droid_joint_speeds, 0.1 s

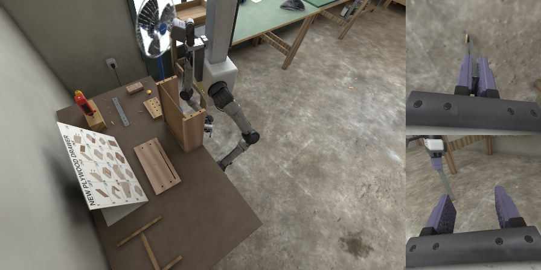R joints 14 3 -135 63 -93 -74 -50, 54 107 274, 51 86 0, 86 -51 0, 60. L joints -38 25 12 92 25 -74 -9, 71 480 229, -26 6 -96, -1 100 7, 8. Torso joints 11. Base. Camera 503 888 1700, -25 -47 -85, -92 40 5

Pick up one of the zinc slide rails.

[0.00, 0.00, 0.00, 0.00, 0.00, 0.00, 0.00, 0.37, -0.02, -0.10, -0.09, 0.15, -0.14, -0.06, 0.14, 1.00, 0.000, 0.000, 0.000, 0.00]
